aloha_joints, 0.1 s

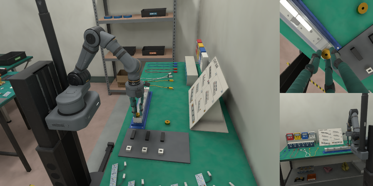R joints -92 102 26 109 -14 52 66, 395 99 84, 0 0 -100, 100 1 0, 28. Torso joints 798. Base. Camera 600 -778 734, -17 85 -50, 98 16 -7
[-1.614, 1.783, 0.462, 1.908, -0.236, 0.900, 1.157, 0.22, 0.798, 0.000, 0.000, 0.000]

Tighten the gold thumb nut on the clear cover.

[-1.624, 1.785, 0.461, 1.905, -0.245, 0.897, 1.652, 0.15, 0.798, 0.000, 0.000, 0.000]
